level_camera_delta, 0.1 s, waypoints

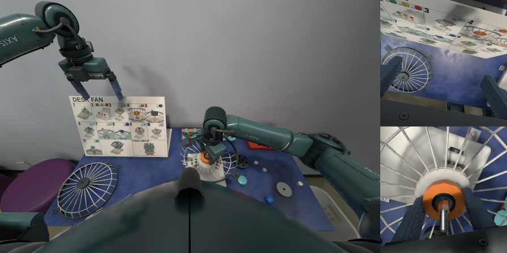R 70 466 256, 0 100 0, -50 0 87, 52. L -310 262 381, -1 100 -1, 100 1 0, 110. Base. Head 0 48. Camera 1388, 0 74 67, 100 0 0

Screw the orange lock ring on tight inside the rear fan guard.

R502499502500511500491 L500499500501499499500 B500500500 E497499
